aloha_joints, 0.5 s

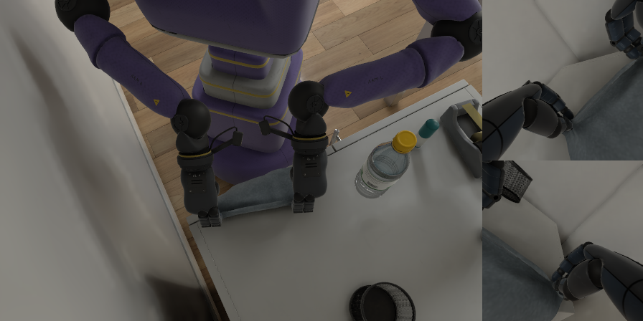R joints 70 -10 -90 56 17 -50 69, 589 144 827, 24 8 -97, 90 35 25, 0, tips 17 33 105, 26 40 105, 7 40 105. L joints 36 51 -55 116 3 -78 81, 510 299 829, 22 8 -97, -91 -35 -23, 0, tips 17 -32 106, 26 -43 107, 7 -43 107. Torso joints 326. Camera 711 299 1516, -34 -19 -92, -32 94 -8
[0.632, 0.894, -0.967, 2.023, 0.045, -1.356, 1.414, 0.00, 0.017, -0.032, 0.106, 0.026, -0.043, 0.107, 0.007, -0.043, 0.107, 1.217, -0.171, -1.577, 0.978, 0.292, -0.880, 1.210, 0.00, 0.017, 0.033, 0.105, 0.026, 0.040, 0.105, 0.007, 0.040, 0.105, 0.326]

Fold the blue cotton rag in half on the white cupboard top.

[0.648, 0.890, -0.954, 1.936, 0.061, -1.277, 1.390, 0.00, 0.022, -0.071, 0.083, 0.026, -0.018, 0.089, 0.007, -0.029, 0.099, 1.213, -0.222, -1.573, 0.867, 0.299, -0.822, 1.188, 0.00, 0.022, 0.068, 0.084, 0.026, 0.021, 0.090, 0.007, 0.030, 0.099, 0.326]
